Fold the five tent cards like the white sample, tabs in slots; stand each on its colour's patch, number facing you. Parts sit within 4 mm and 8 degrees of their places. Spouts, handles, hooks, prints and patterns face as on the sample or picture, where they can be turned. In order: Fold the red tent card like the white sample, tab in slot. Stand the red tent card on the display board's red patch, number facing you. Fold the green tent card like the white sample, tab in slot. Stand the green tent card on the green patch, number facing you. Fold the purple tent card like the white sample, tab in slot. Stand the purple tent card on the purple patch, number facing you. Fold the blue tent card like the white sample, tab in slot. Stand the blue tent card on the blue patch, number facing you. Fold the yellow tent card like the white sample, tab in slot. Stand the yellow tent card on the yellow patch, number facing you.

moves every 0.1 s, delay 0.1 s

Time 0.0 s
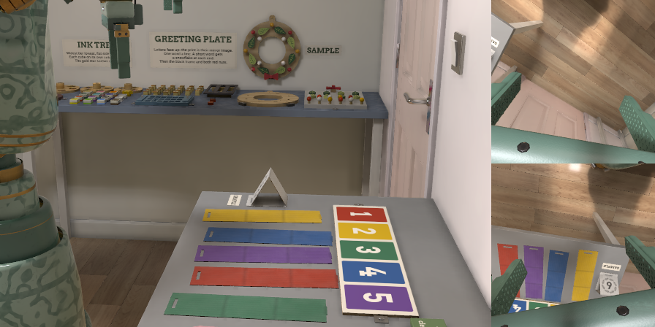C517 R443549561501600500471501596110e391469517 L458530666500600500470500595110e418477726

hold
R500500501
R502501504502503500500
R506503508505508500500
R510505514509513500500e508520490 L499499500
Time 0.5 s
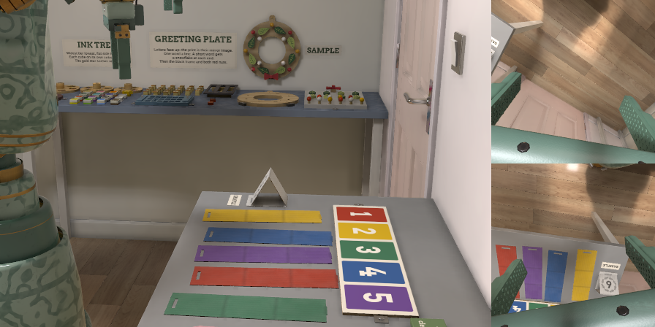C517 R444550562501600502474498597110e392470516 L458530667500600500470500595110e418477726

R512506520512517500500e512530488
R516507527514521502500e518535487
R518507533516524504500e523539490
R520506539518526507500e526544492
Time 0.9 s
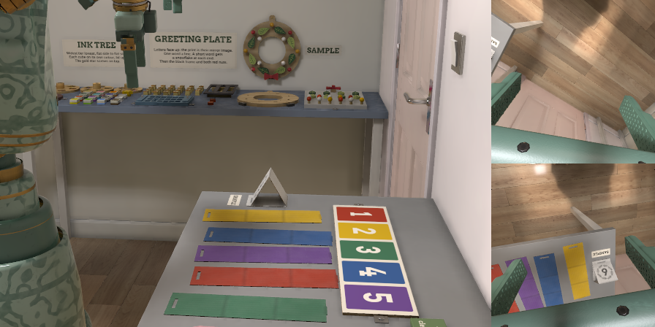C517 R450553572502598521503479598110e398482511 L457529666500600500470500595110e418477726

R520505546520528511500e531548497
R519503551520528514500e534547503
R518499556519526517500
R515496559518524521500e540545516
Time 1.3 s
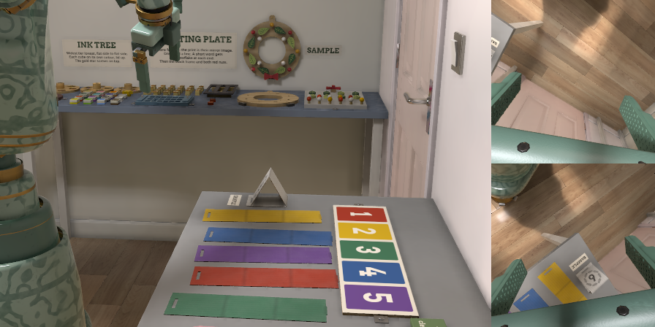C517 R459555593499588548547458577110e411502510 L458530666500600500470500595110e418477726

R511493561516523523500
R507490562514520524500
R503488559511516524500e536532531
R499487555509513523500e533524533
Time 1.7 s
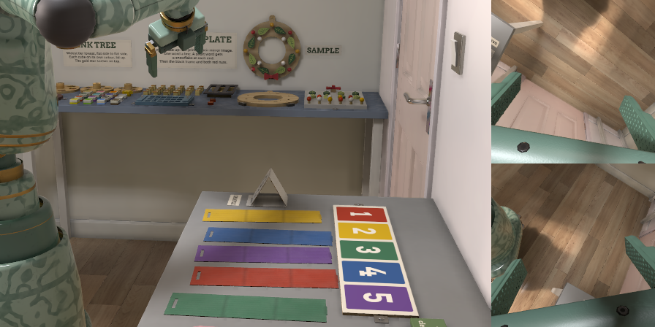C517 R464552616491574567579464550110e429522519 L458529666500600500470500595110e418477726

R496487550506511521500e528519531
R495488543504508519500e524514529
R494489534503506516500
R494491525502504511500
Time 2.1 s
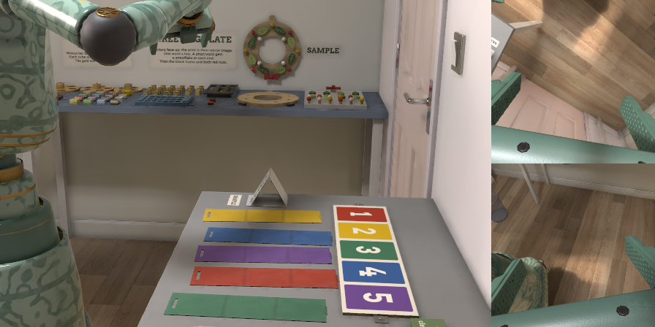C517 R463547640479561577594492532110e443530534 L458530667500600500470500595110e418477726

R496494515501503506500
R498497507501501503500
hold
hold
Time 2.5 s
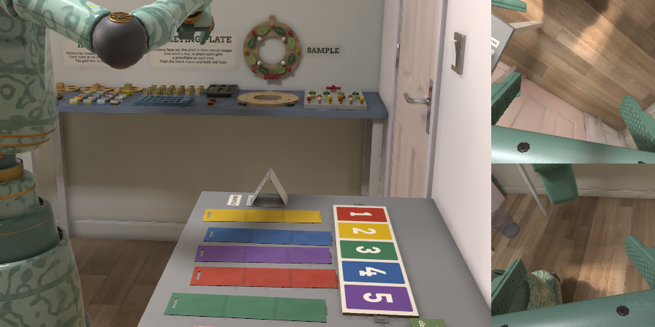C517 R462545646476557578596500529110e447533540 L458529667500600500470500595110e418477726

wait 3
R499499499
hold
R499499500
hold
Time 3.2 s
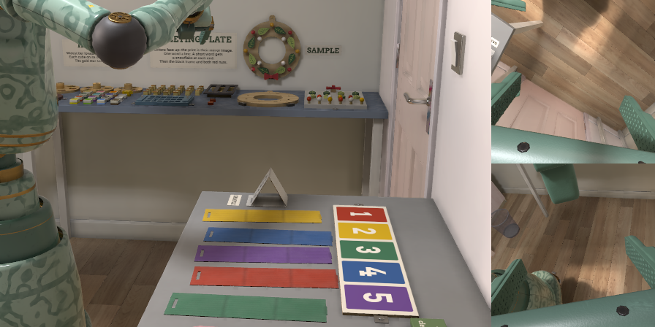C517 R462544646476557578596500529110e447533539 L458530667500600500470500595110e418477726

hold
R499500500500500500460 L501500501500496500469
R499500500500500500460 L502501502500492500500
R500500500500500500460 L504502504499486501500
R500499500500500500460 L507503506499479501500
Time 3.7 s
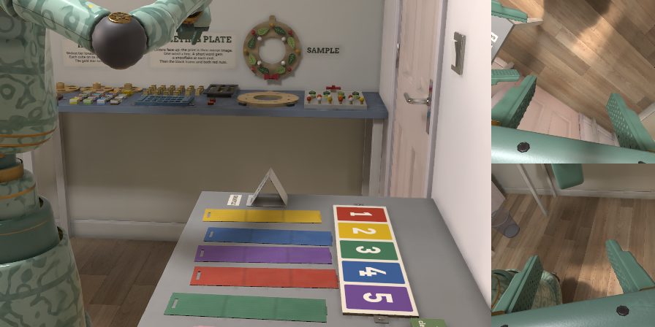C517 R462544646476557578596500529071e447533539 L458530667500600500464500593079e418477726

R499499500500500500460 L509504508499474501500
R499499500500500500468 L510505508499470501500
L510505508498469502500
L510505509498469502500
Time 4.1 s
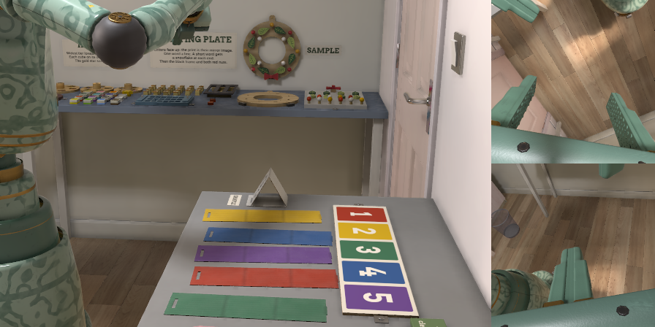C517 R462544646476557578596500529000e447533539 L463532671498600497427500568079e419480728

L511505509498469501500
L511505508498468500500
L511505509498468500500
L511505509498468500500
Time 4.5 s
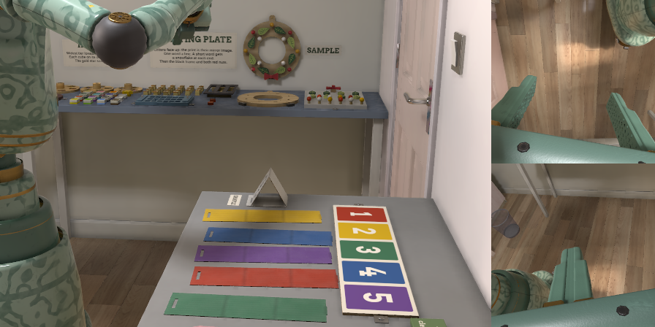C517 R462544646476557578596500529000e447533539 L467534674498600494405500532079e420484730

L511505508498469500500
L511505509498469500500
L511505509498468500500
L512505509498469499500
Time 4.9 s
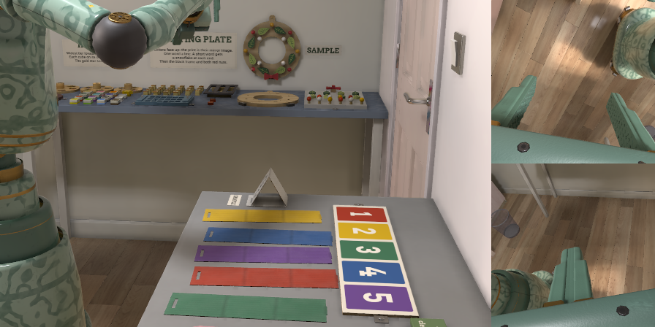C517 R462544646476557578596500529000e447533539 L473537679502599490403500477079e420488733

L512504509499469498500e501510504
L511505509499468499500
L511505509498468499500
L512505510498469498500
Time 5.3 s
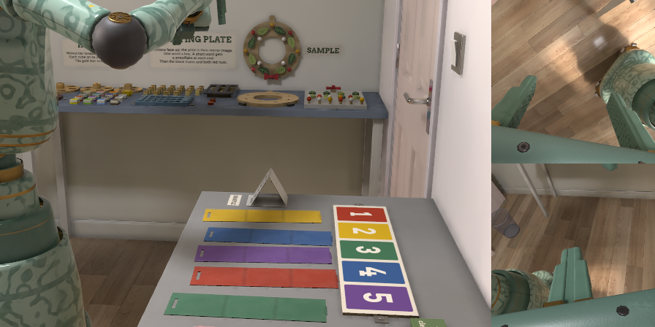C517 R462544646476557578596500529000e447533539 L478539682508599490425500434079e420492734

L512505510499468498500
L512504510499468498500
L512505510500469498500
L511505510500469498500
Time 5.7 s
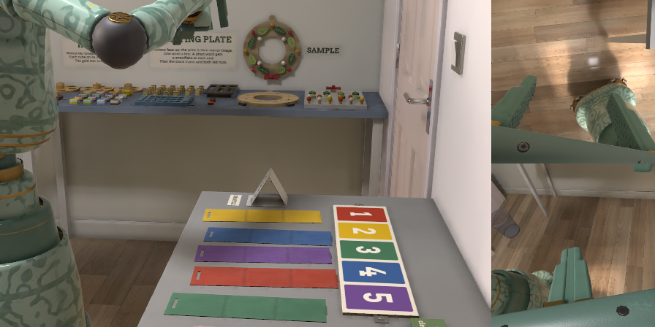C517 R462544646476557578596500529000e447533539 L484542687515599494464500407079e420495735

L511505510500468498500
L511504510500469498500
L509504509500473498500
L507504508500477498500
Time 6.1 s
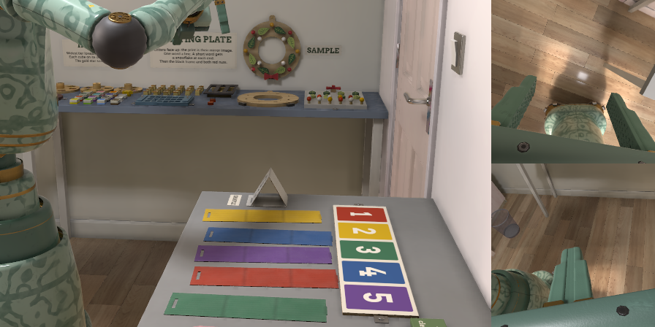C517 R462544646476557578596500529000e447533539 L489544691518598501506500400079e421496733

L505503506500483498500
L503501503500490499500
L501500501500495500500
hold
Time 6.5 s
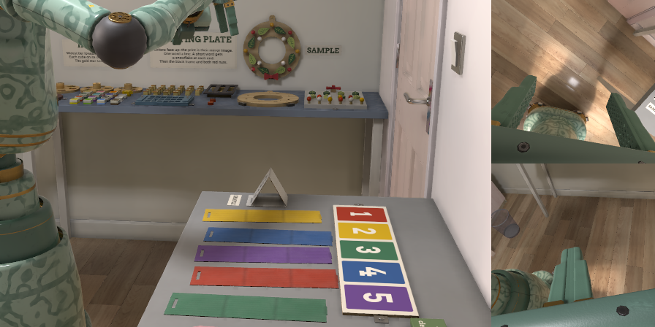C517 R462544646476557578596500529000e447533539 L491545694519598506533500406079e422497732

hold
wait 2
L499498500
hold
hold
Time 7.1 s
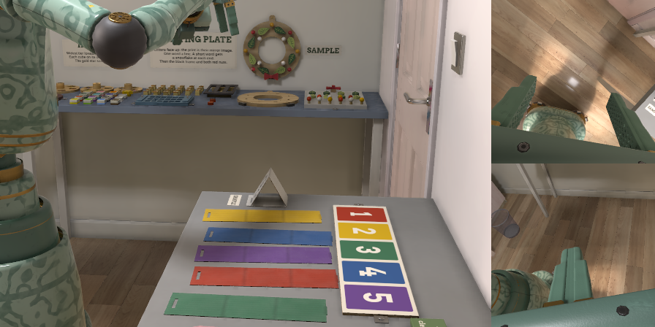C517 R462544646476557578596500529000e447533539 L491545694519598507534500406079e422497732

hold
R500501500 L499502500
R500506500e501506500 L500506500e502506501
R500512500e502513500 L500512500e503511502
R501517500e503519499 L501517500e504514504
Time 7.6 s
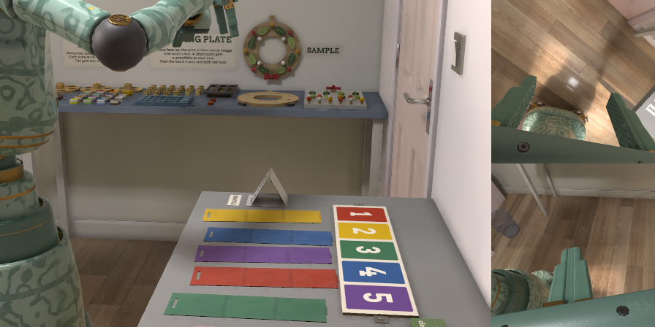C517 R462547646476557578596500529000e447534539 L491547694519598507534500406079e423498732

R500521500e504522499 L501521500e505517505
R499525500e503525499 L499525500e505521506
R500524500e503524499 L499524500e505520506
R500520500500500501500e504522499 L500521501e505518505
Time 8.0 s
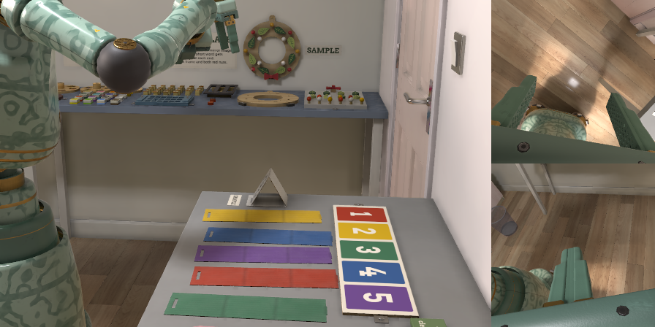C517 R462557646476557578596500529000e448543539 L492558694519598507534500406079e425506734

R500519500e505521499 L500519500500500501500e506518505
R499520500e505522499 L499520500e506520506
R499520500e505523499 L499521500e506520507
R499520500e505523499 L500519500e506520507
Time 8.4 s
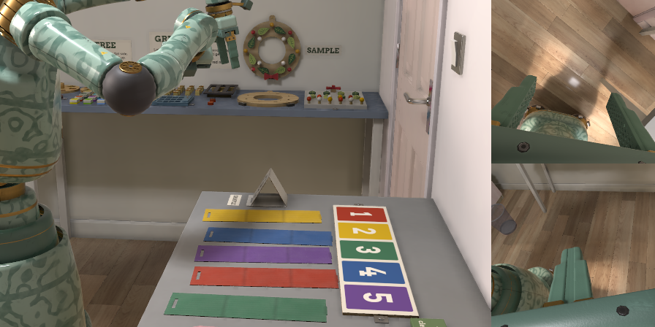C517 R462566646475557578596501529000e450553538 L492568694518598507534500406079e427515737

R499521500e504523499 L500521500e506521507
R500520500e504522499 L500520500e506519506
R500519500e505520499 L499518500e506518506
R499518500e505521499 L499518500e506518506
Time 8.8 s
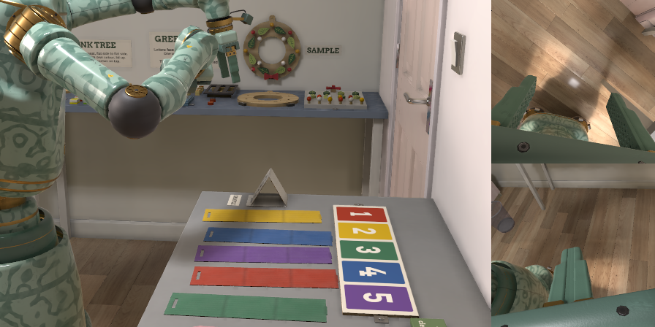C517 R462576646475557578596501529000e452564538 L492577694518598507534500406079e430524740

R499519500e505522499 L499519500e506519506
R499519500e505521499 L499519500e506519506
R499519500e504521499 L499518500e506519506
R499517499e504520499 L499517500e506517506
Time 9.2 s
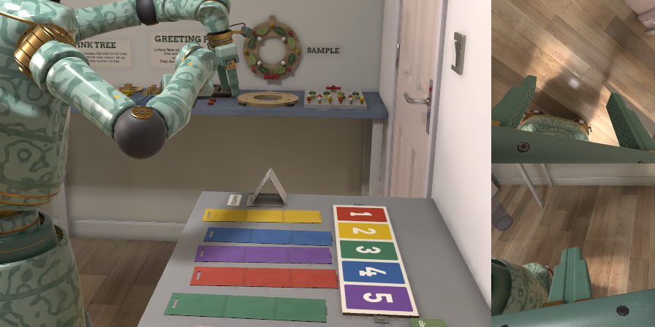C517 R462584646475557578596501529000e454573537 L492586694518598506534500406079e433532743

R499515499e505520499 L499515500500500499500e506516506
R499513500500500499500e506520500 L499512499e506515506
R498509500e506516500 L499508500e505511504
Re503508500 L498502500501500500500
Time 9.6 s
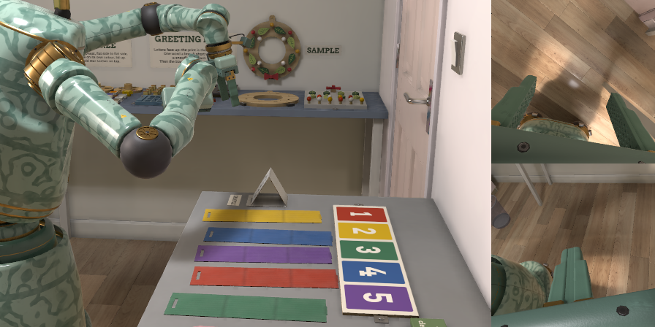C517 R462591646476557578596501529000e456582537 L492592694519598506534499406079e435540745

hold
hold
R500501500500500500500
hold
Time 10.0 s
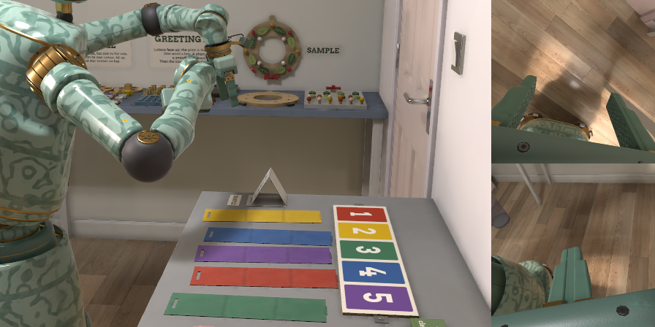C517 R462591646476557578596500529000e457584537 L491592694519598507534500406079e436540746

R499500500
B500497499
B501491496
B502483492
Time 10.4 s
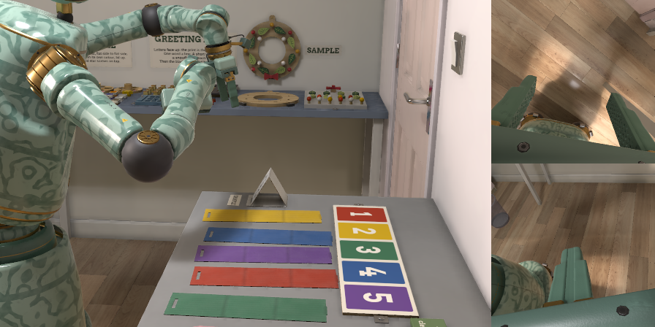C517 R462591645476558578596500529000e457584537 L492592693519598507534500406079e436540745

B503475489
B504467487
B505460484
B505454480
